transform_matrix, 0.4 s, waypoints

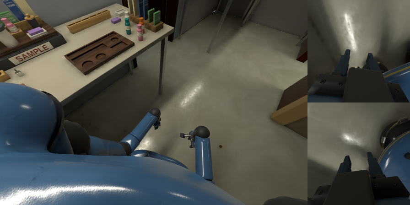R 364 -170 370, -1 0 -100, -94 -35 1, 44. L 430 120 307, 0 0 -100, -71 -71 0, 44. Base. Head 18 58. Camera 96 19 1228, 50 16 -85, 31 -95 0
right matrix: 0.348 -0.938 -0.005 0.364 -0.938 -0.348 -0.003 -0.170 0.001 0.006 -1.000 0.370; gripper: 0.044
left matrix: 0.708 -0.706 -0.001 0.430 -0.706 -0.708 0.001 0.120 -0.001 0.001 -1.000 0.307; gripper: 0.044
base: 0.000 0.000 0.000
head: 0.310 1.017

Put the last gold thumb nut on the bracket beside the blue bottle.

right matrix: 0.348 -0.938 -0.005 0.364 -0.938 -0.348 -0.005 -0.169 0.003 0.007 -1.000 0.370
left matrix: 0.708 -0.706 -0.001 0.430 -0.706 -0.708 -0.002 0.120 0.001 0.002 -1.000 0.307
base: 0.004 -0.004 -0.027
head: 0.308 1.017
